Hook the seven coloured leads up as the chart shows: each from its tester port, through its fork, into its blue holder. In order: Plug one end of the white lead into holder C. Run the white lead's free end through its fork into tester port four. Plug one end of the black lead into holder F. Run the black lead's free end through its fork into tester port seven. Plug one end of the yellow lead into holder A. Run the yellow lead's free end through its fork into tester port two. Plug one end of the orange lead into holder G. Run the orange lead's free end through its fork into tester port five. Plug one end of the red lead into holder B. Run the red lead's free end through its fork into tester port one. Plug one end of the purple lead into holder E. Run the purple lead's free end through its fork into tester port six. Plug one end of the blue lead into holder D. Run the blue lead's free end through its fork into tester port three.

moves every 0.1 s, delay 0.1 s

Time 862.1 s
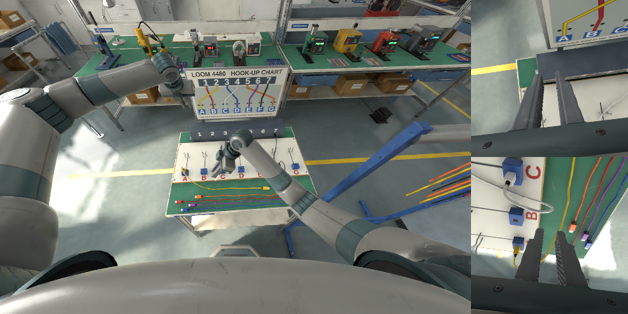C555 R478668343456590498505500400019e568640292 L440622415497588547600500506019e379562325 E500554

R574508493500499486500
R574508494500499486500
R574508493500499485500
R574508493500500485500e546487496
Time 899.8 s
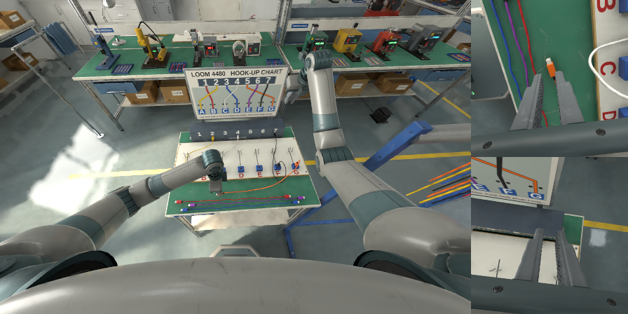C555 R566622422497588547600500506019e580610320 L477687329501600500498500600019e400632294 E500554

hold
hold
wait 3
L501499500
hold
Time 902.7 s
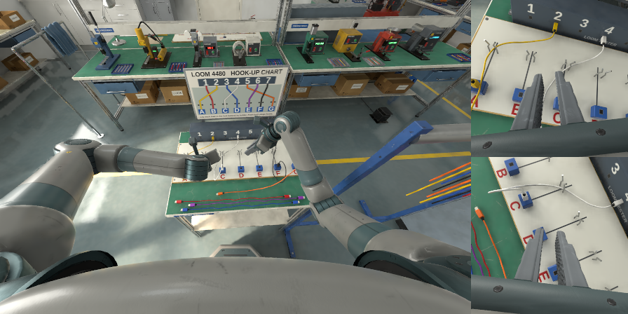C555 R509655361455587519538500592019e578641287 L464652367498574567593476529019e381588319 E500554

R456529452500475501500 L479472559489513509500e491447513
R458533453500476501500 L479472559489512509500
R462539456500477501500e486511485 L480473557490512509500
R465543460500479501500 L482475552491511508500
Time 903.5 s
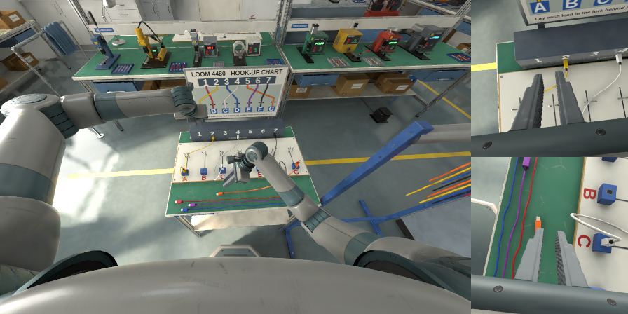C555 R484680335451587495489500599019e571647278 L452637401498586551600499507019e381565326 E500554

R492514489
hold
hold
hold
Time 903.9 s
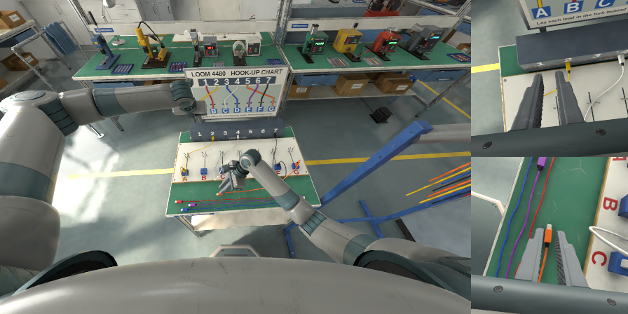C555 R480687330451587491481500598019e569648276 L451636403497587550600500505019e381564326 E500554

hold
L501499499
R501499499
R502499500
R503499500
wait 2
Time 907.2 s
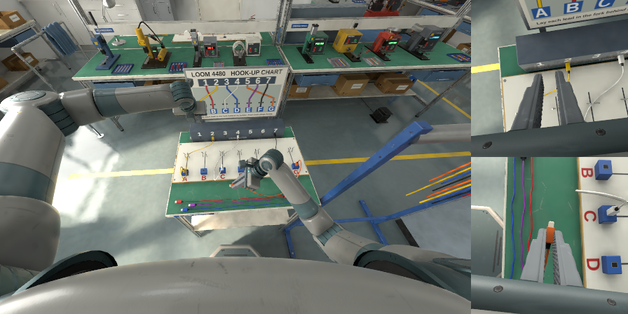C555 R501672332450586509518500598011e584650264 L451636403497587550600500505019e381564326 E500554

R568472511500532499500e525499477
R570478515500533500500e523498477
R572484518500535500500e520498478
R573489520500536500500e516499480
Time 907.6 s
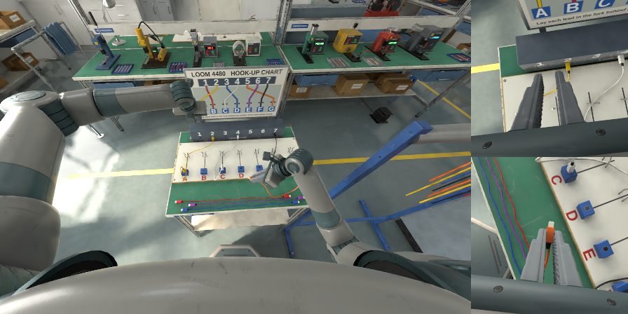C555 R525663336457586527553500585011e592649255 L451636403497587550600500505019e381564326 E500554

R574493522500536499500e512499483
R575495523500536499500e508499487
R575495524500536499500e504499491
R575495524500537499500e501500497
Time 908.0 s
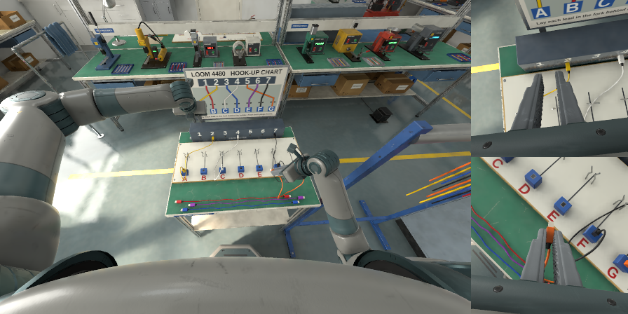C555 R550660343472586542583500555011e595649249 L451636403497587550600500505019e381564327 E500554

R572496528500535499500e499500506
R567498535500532499500
R556499545500526499500
R541500556500518499500
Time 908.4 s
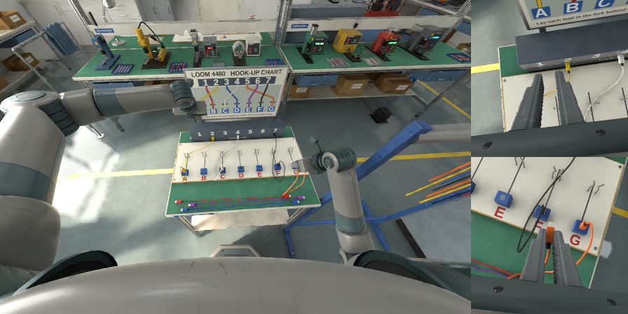C554 R571659352488587549597500523011e595649251 L451636403497587550600500505019e381564327 E500554

R526502564500511499500
R515505568
R508510567501502500500
R503516563
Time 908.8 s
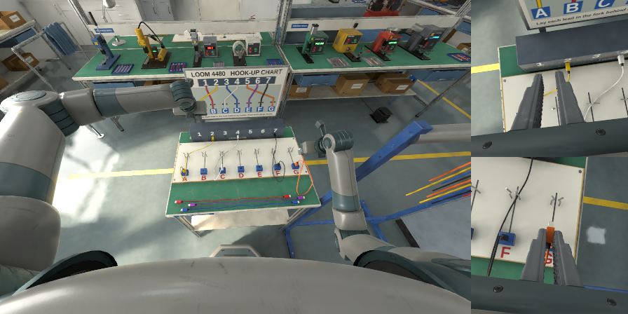C555 R583660375497587549600500506011e594644271 L451636403497587550600500505019e381564326 E500554

R500521558
R498526553
R497529547502500499500
R497532539503500499500
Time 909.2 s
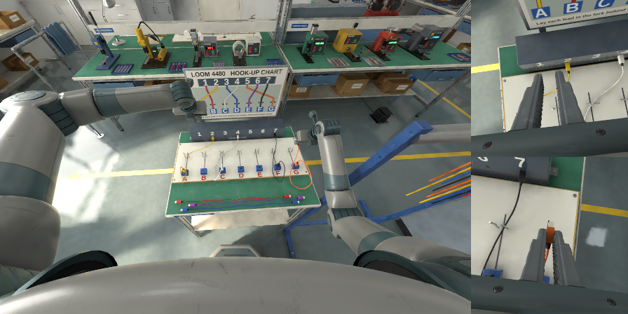C555 R584667393497587549600500506011e591641281 L451636403497587550600500505019e381564326 E500554

R497532530505500500500
R498530521507500500500
R499527515508500500500
R498524513509500500500
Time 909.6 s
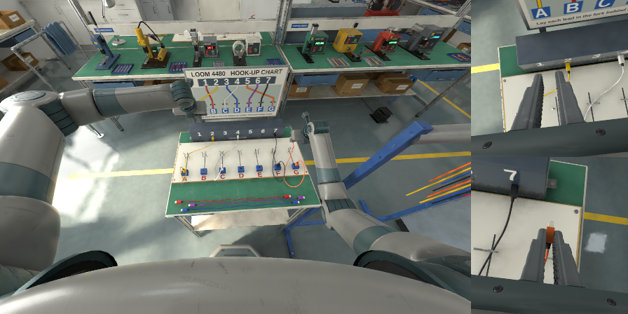C555 R583679405497584554600500506011e586640285 L451636403497587550600500505019e381564326 E500554

R498521513509500501500
R498518512509500501500
R499513509507500500500
hold
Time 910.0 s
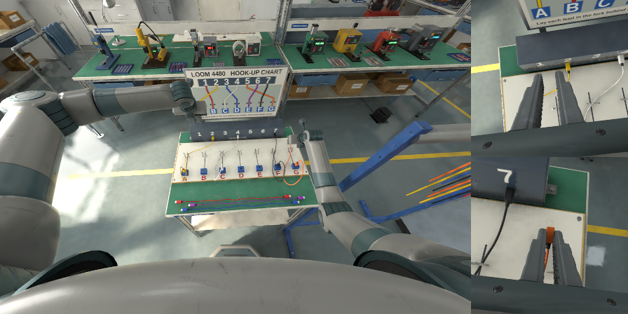C555 R583686410497578562600500506011e584642283 L451636403497587550600500505019e381564326 E500554

R500502501502500500500
hold
hold
hold
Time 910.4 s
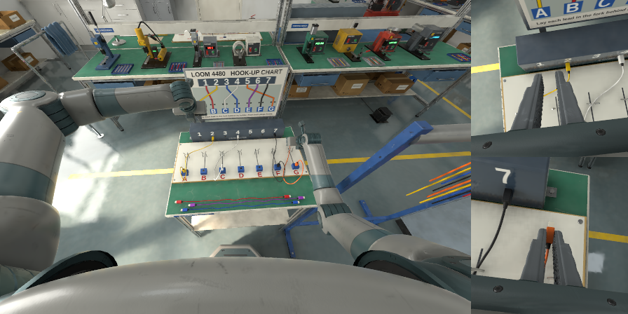C555 R583687411497577564600500506011e584642282 L451636403497587550600500505019e381564326 E500554

R492495499501500500500
R483490498502500500500
R473485498503500500500
R465483498503500500500e477506500
R457486499e471505502
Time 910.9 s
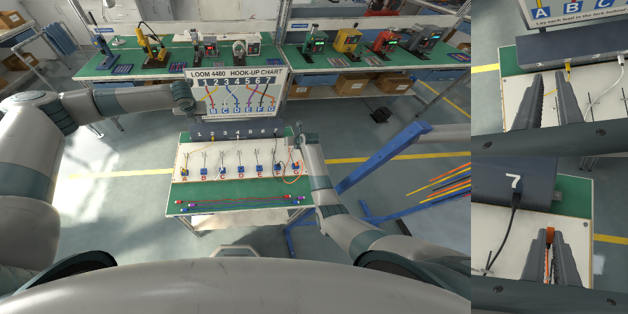C555 R576684411497575566600500506011e580644281 L451636403497587550600500505019e381564326 E500554

R451492499e467504504
R447497498e465503505
R446498498e464502505
R446499498499500500500e464501506
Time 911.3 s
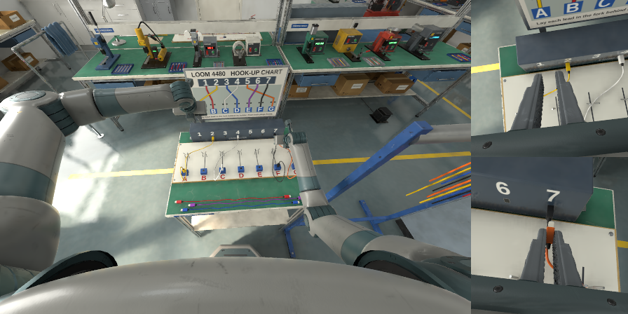C555 R562682411497574567600499506011e571645282 L451636403497587550600500505019e381564326 E500554

R446498498
R446499498
R446499498499500500500
R449501500498500500500
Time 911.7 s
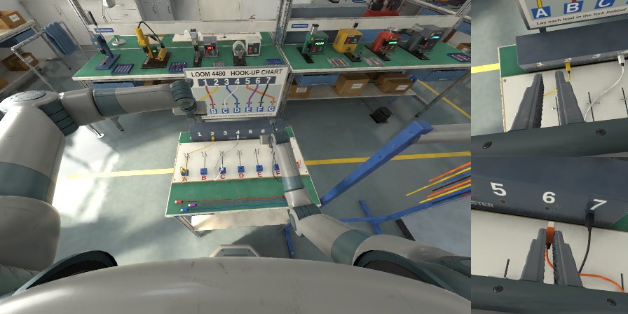C555 R541682411497575566600499505011e556645283 L451636403497587550600500505019e381564326 E500554

R454503503496500500500
R466509507491500500500
R478513511488500500500
R489514512487500500500
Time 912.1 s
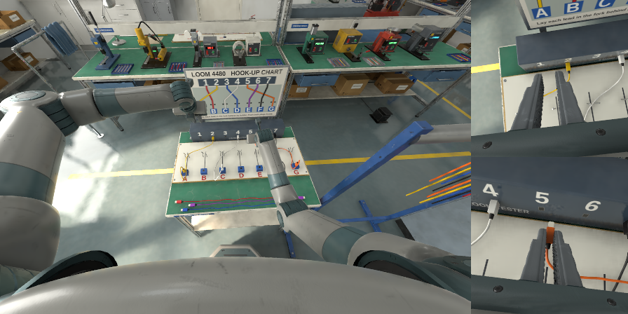C555 R528683412497578562600499505011e548643288 L452636403497587550600500505019e381564326 E500554

R495513510488499499500
R498507505
R499502501496500500500
hold
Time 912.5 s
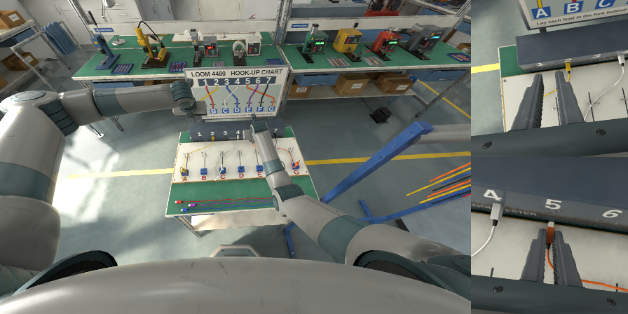C555 R524688416497586551600499506011e545635298 L452636402497587550600500505019e381564326 E500554

hold
hold
hold
R500497502
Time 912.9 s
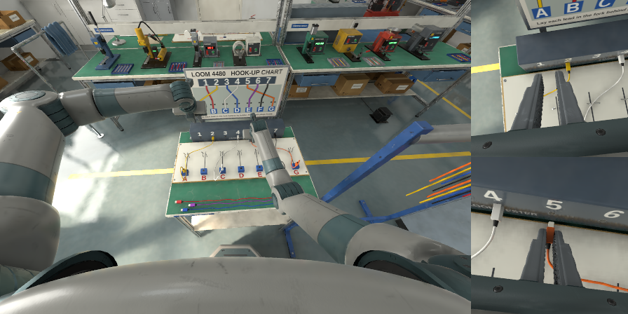C555 R524688416497587550600500506011e545635299 L451636403497587550600500505019e381564326 E500554

R500495505
R500495507
R500496507
R500498506
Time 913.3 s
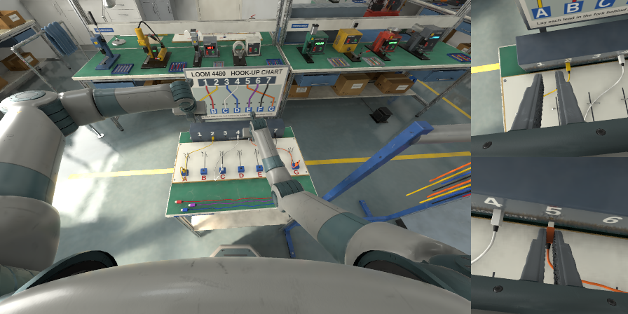C555 R524687418497587550600500506011e544633301 L451636403497587550600500505019e381564326 E500554

R500498506
R500498507
R501499509
R501499510
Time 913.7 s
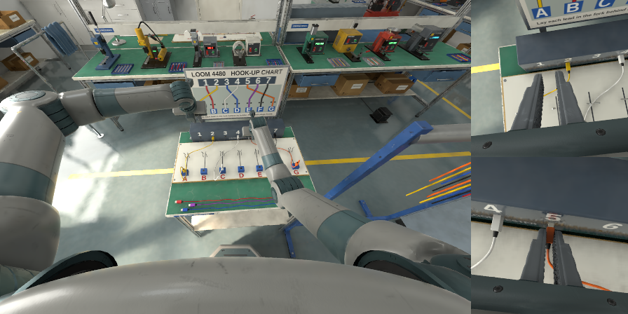C555 R523687421497587549600500506011e544631304 L451636403497587550600500505019e381564327 E500554

R501499511
hold
hold
hold
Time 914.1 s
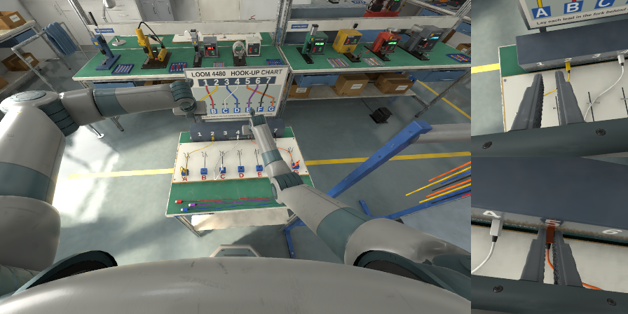C554 R523687423497587549600500506011e544629307 L451636403497587550600500505019e381564327 E500554

hold
R501499501
R502499498
R502499497
hold
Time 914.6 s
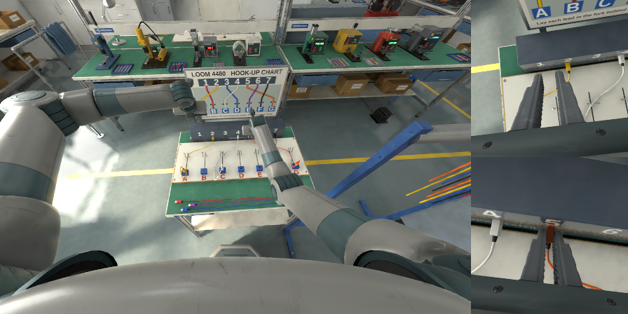C555 R523687421497587550600500506011e544630304 L452636403497587550600500505019e381564326 E500554

hold
hold
hold
hold
R501499498500500500510
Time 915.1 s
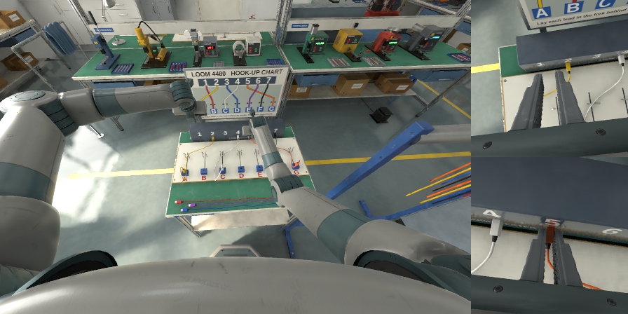C555 R523687421497587550600500506011e544630304 L452636402497587550600500505019e381564326 E500554

R501499498500500500508
hold
hold
R501493497
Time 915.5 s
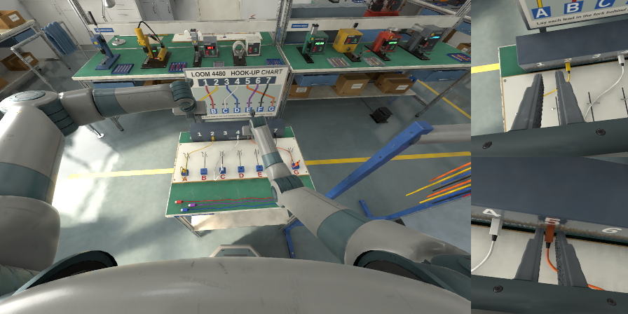C555 R523687421497587550600500506019e544631304 L451636402497587550600500505019e381564326 E500554

R501483494
R500470488
R496459481500498500500
R487457471501494501500
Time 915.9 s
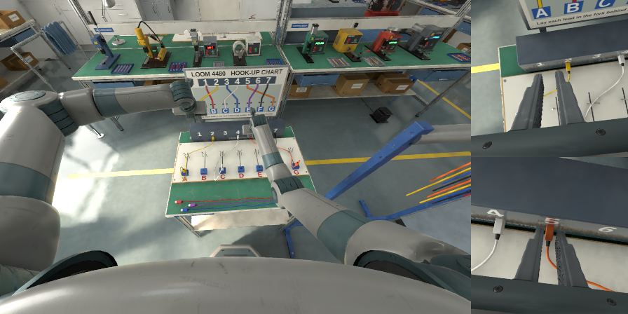C555 R523681419497587550600500506019e544633301 L451636402497587550600500505019e381564326 E500554

R475462460501490502500
R465470452501486502500
R459474448502484502500
R456478446502482502500
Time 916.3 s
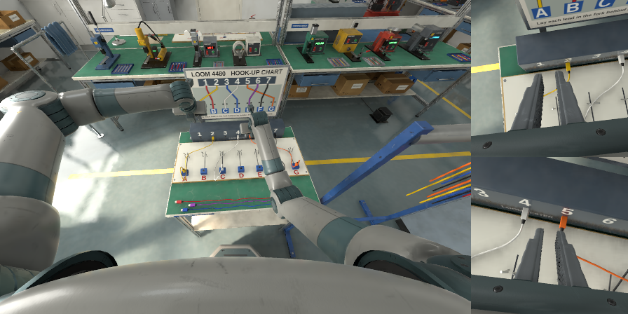C555 R514668406490586551598501518019e543639292 L451636403497587550600500505019e381564326 E500554

R454482445502480503500
R452486445502478503500
R450491445502476504500
R448495445503475504500
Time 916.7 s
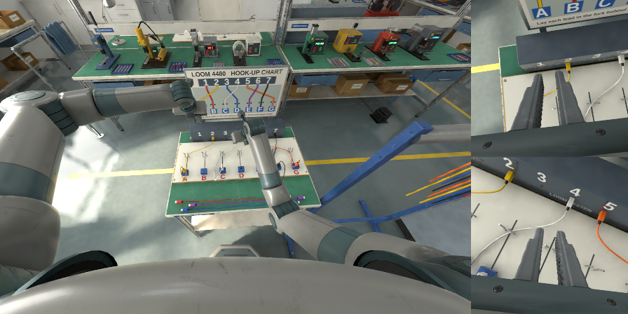C555 R498663388476583549591503540019e542645282 L452636403497587550600500505019e381564326 E500554

R446499445503473504500
R446501445503472504500
R446502446503472505500
R446503446503472505500
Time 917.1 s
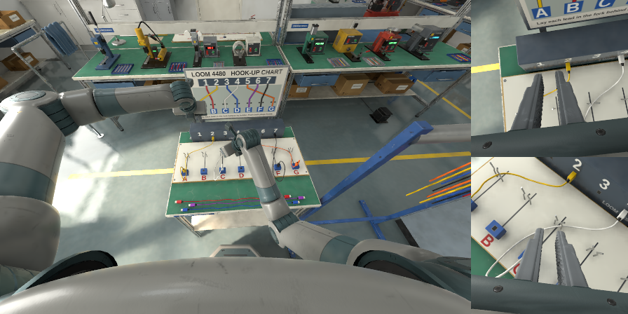C555 R480662370458580542575504566019e542649274 L452636403497587550600500505019e381564326 E500554

R446504446503471505500
R445503446503471505500
R446503445503471504500
R446506446503472504500e492501494
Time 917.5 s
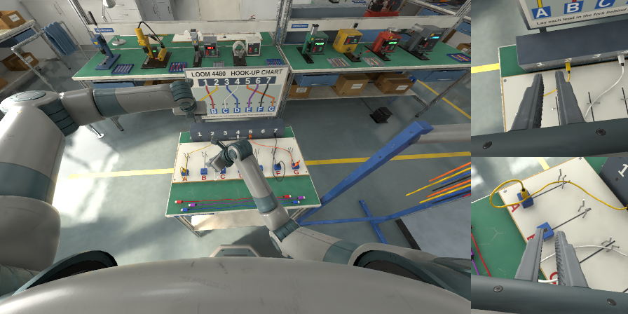C555 R463663355444577530552504585019e542650270 L452636403497587550600500505019e381564326 E500554

R448512447503473504500e491501494
R452522449502475504500e492501492
R457532453502477504500e494501491
R462539457502480504500e497501493
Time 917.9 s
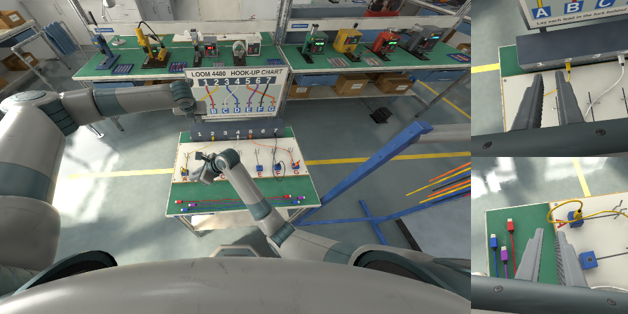C555 R443669335433574511519502598019e539651267 L452636403497587550600500505019e381564326 E500554

R466543462502483503500e505500502
R473540469501487503500e506500506
R481532477501490502500
R489521485
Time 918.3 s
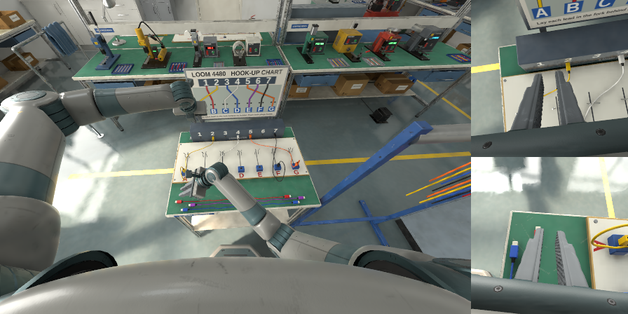C555 R431683323430571499500500600019e540651267 L452636403497587550600500505019e381564327 E500554

R495510492501497501500
hold
hold
hold
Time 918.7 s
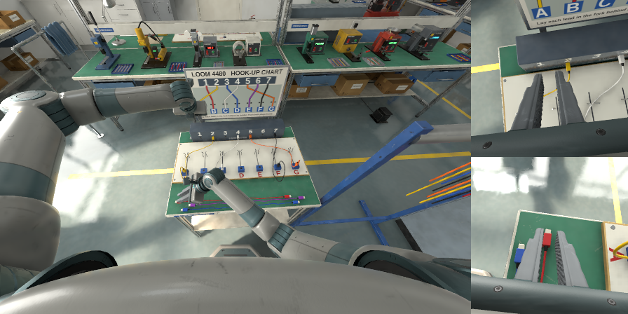C555 R429687320429570497496500600019e540651266 L452636403497587550600500505019e381564327 E500554

hold
R501499499
L502499499
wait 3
R498505498
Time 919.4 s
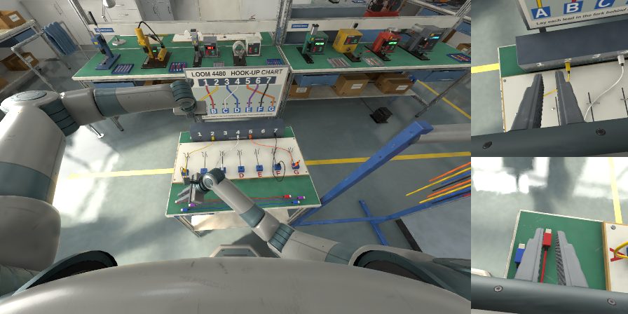C555 R429687320429570497496500600019e540651266 L452636403497587550600500505019e382564327 E500554

R496512498500500499500
R495517498
R495518498e499497506
R496516499e503497509
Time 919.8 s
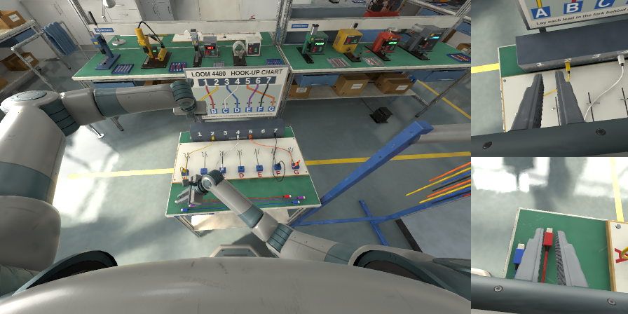C555 R427691320430571497496500600019e539651266 L452636403497587550600500505019e382564327 E500554

R498514499e504497510
Re503498508
R500503499
R500500499
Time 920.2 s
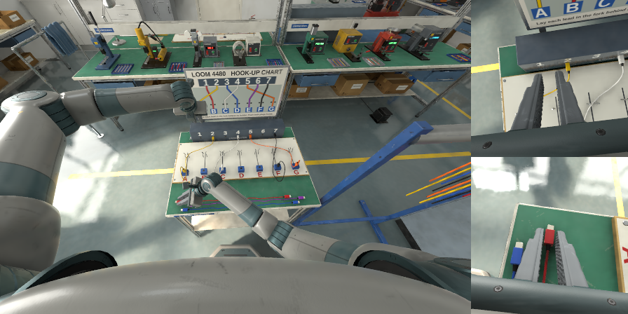C555 R426696320430571497496500600019e540650269 L452636403497587550600500505019e382564326 E500554

hold
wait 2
R501499499500500501481
hold
R501499499
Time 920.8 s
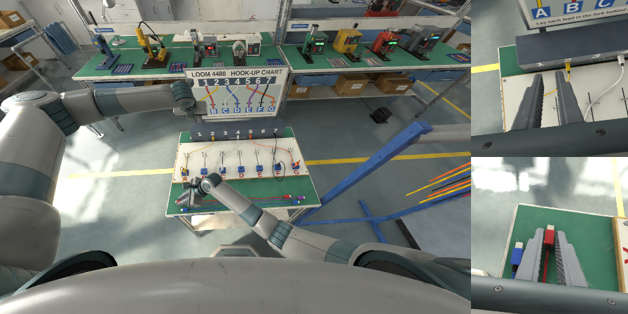C555 R426696320429571497496500600013e541650269 L452636403497587550600500505019e382564327 E500554

hold
R501493499499501499500
R501483499497503499500
R502473500492508500500
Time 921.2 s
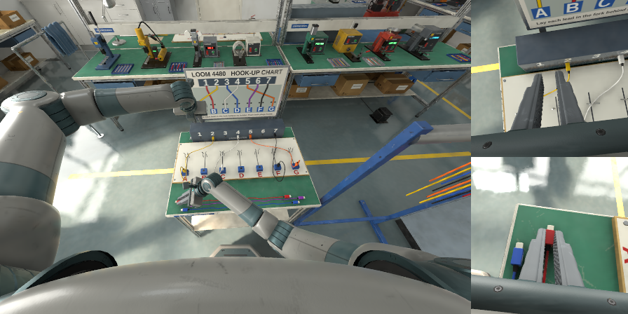C555 R426694320430571497497501600013e540650269 L452636403497587550600500505019e382564327 E500554

R505468501486514499500
R509469503480519499500e500499504
R512473505477522499500e501499504
R514477506475524499500e498500500
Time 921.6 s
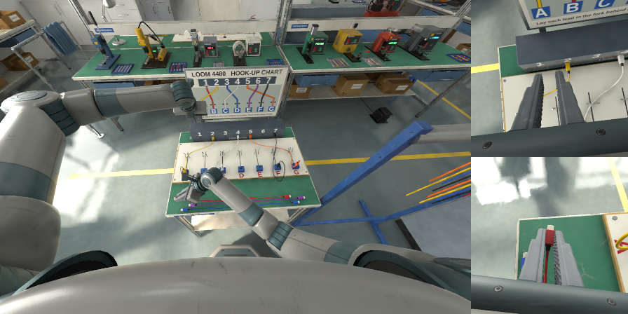C555 R429684321430571497517521596013e540651269 L452636403497587550600500505019e382564327 E500554

R514479506474525499500e498500500
R513479505473526498500e500499502
R513479505474526498500e499499503 L501498498
R514479506474526498500e503498506
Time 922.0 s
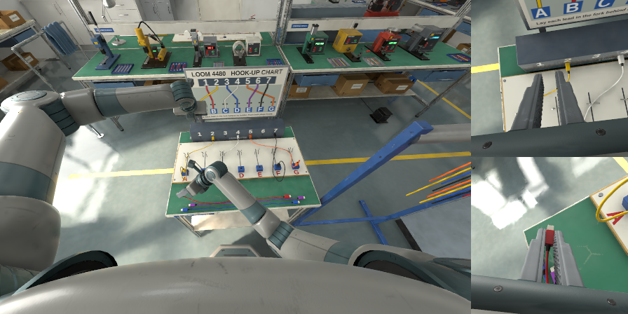C555 R433677323429571496545549575013e540651268 L452636403497587550600500505019e382564327 E500554

R514479506474526499500e500499503
R514480507473526499500e502498506
R514481507473526499500e501498507
R514482509474526499500e499497507
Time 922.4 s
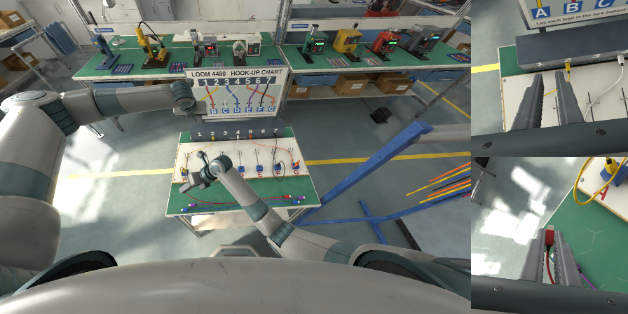C555 R438670326429570496564567539013e540650269 L452636403497587550600500505019e381564327 E500554

R514484511474526498500e502496511
R513485514474526498500e498496511
R513488518474526498500e501495515
R513490521474526499500e501494516
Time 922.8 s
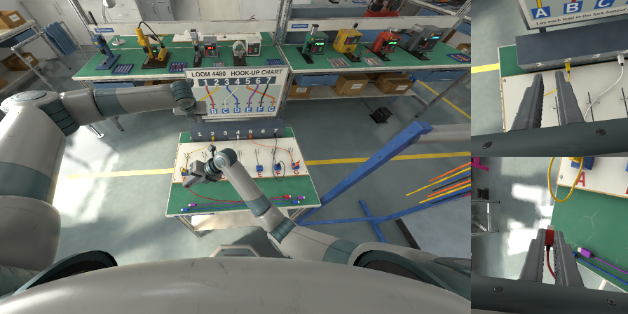C555 R441666330429570496570571501013e541650271 L452636403497587550600500505019e381564327 E500554

R513492524474526499500
R514494526474526499500e498492516
R513495528474526499500e499492519
R513496530474526498500e496491519
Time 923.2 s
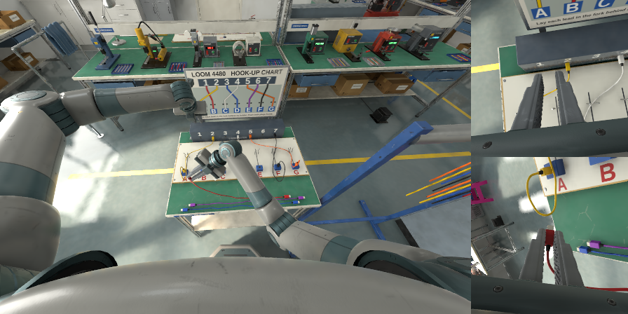C555 R446664338429570496565564458013e540648275 L452636403497587550600500505019e381564326 E500554

R513496530474526498500
R513495529474526498500
R513496529474526498500e497489520
R513499528475526498500e500489520
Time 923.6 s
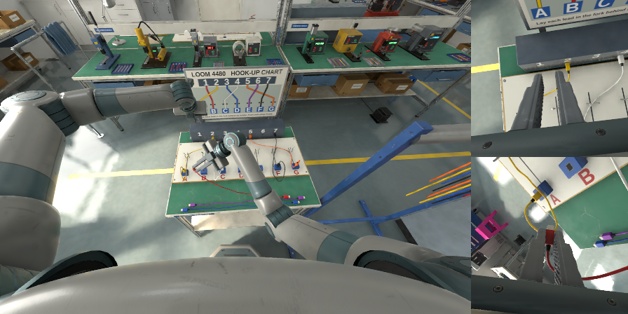C555 R451663350429570496544540419013e537644282 L452636403497587550600500505019e381564326 E500554

R513503528475526498500e498490518
R511515523476524498500
R508530518479522499500
R504537512483518499500e501499503
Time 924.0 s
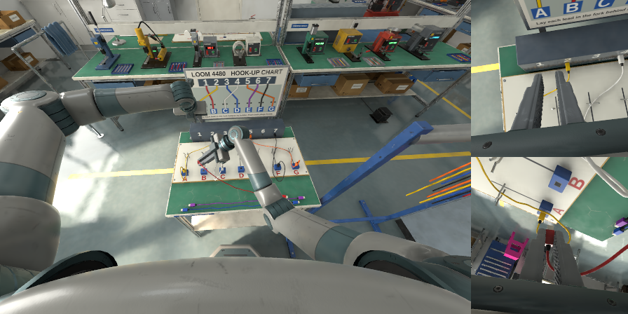C555 R454667359429570496518513403013e536642286 L452636403497587550600500505019e381564326 E500554

R503535507488514499500e507500503
R503524504492509499500
hold
hold
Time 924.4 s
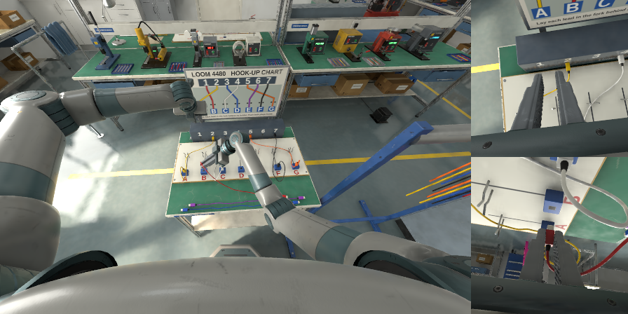C555 R455677361429570496506501400013e538642286 L452636403497587550600500505019e381564326 E500554

R501500499
hold
hold
hold
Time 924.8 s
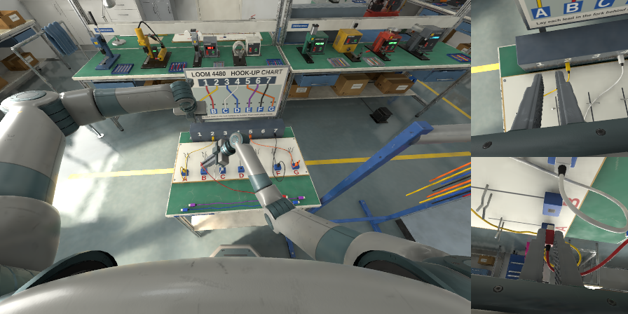C555 R455677361429570497505500400013e538642286 L452636403497587550600500505019e381564326 E500554

R501505500
R502511500499500500500
R502514500
R501513500
R501511499
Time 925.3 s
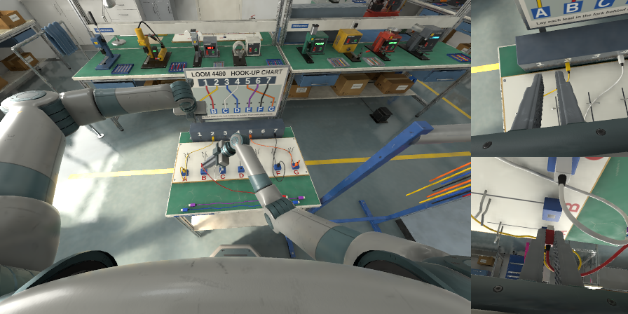C555 R455681361429570496505500400013e538642286 L452636403497587550600500505019e381564326 E500554

R501509499
R501508499
R501507499
R501507499501500499500
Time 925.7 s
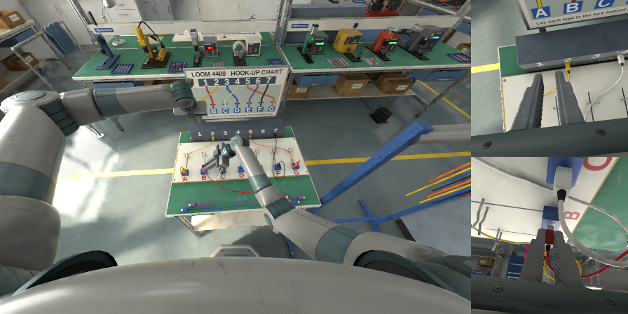C555 R455685362429570496505499400013e538642286 L452636403497587550600500505019e381564326 E500554

R501508499
R502510499500500498500
R502512498
hold
